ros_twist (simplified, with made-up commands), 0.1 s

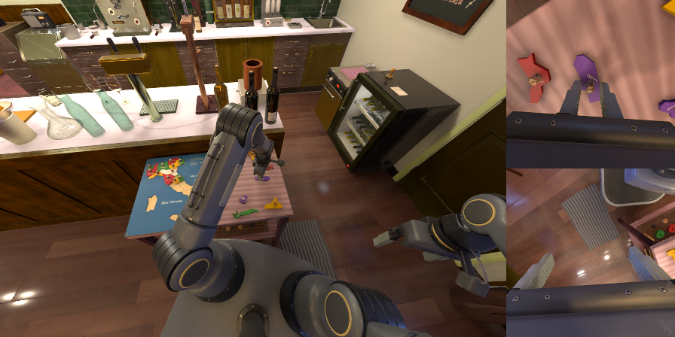R 236 -331 287, 0 0 -100, 0 100 0, 110. L 523 114 28, 0 0 -100, -99 12 0, 27. Base. Camera 42 19 766, 56 16 -81, 28 -96 0

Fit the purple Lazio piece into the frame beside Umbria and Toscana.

right_twist: {linear: {x: 0.000, y: 0.000, z: 0.000}, angular: {x: 0.00, y: 0.00, z: 0.00}}
right_gripper: {position: 0.110}
left_twist: {linear: {x: 0.002, y: 0.001, z: -0.005}, angular: {x: 0.00, y: 0.00, z: 0.00}}
left_gripper: {position: 0.006}
cmd_vel: {linear: {x: 0.000, y: 0.000}, angular: {z: 0.00}}
